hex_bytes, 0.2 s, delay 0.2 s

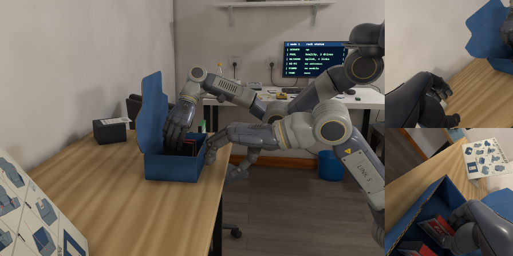R -49 367 1094, -26 96 5, -18 0 -98, 10, tips 15 34 125, 21 59 126, 4 58 125, -12 56 121, -28 55 109. L 63 286 718, -50 85 18, 79 53 -29, 38, tips 15 -20 125, 21 -73 125, 4 -73 125, -12 -74 122, -27 -76 109. Base. Camera 1238, 0 27 96, 100 1 0

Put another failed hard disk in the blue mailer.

805800810800800800FFF81072B84F80787D82D7FD82981E8018168058008008008008008008008008009A5800800800800800800800800800800800800800800800800800800
